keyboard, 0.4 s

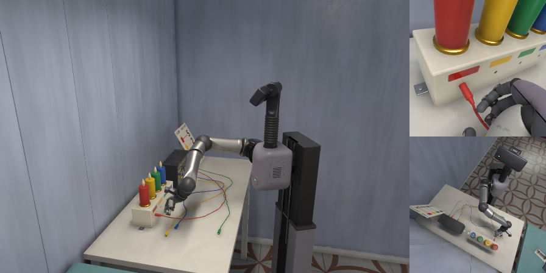R -190 806 1280, -39 85 -35, -31 23 92, 13, tips 14 21 90, 14 58 92, 5 36 62, -9 34 55. Base. Camera 881, 0 31 95, 100 1 0

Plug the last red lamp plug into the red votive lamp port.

> d7 f17 s11 i4 q24 j4
